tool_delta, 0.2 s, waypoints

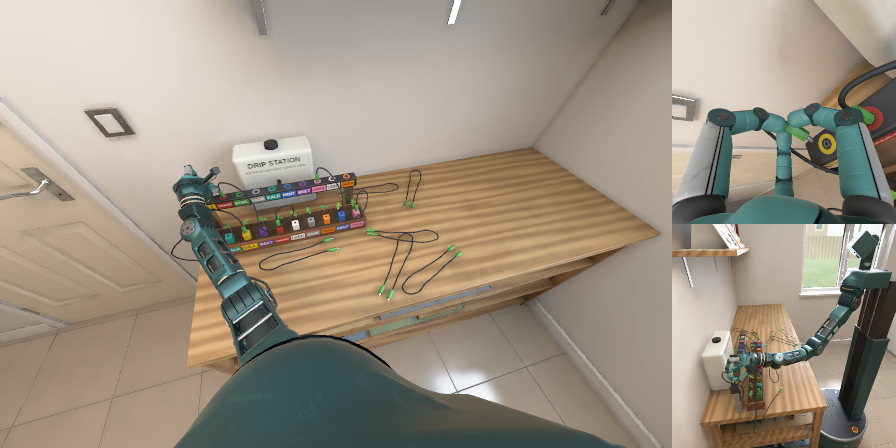R -457 483 583, -38 36 85, 14 93 -33, 7, tips 0 -7 134, 12 7 138, -12 7 138. Base. Camera 708, 0 77 64, 100 0 0

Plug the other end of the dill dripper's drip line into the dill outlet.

R501502503500500500493t500504497i483490488m517490488 B500500500
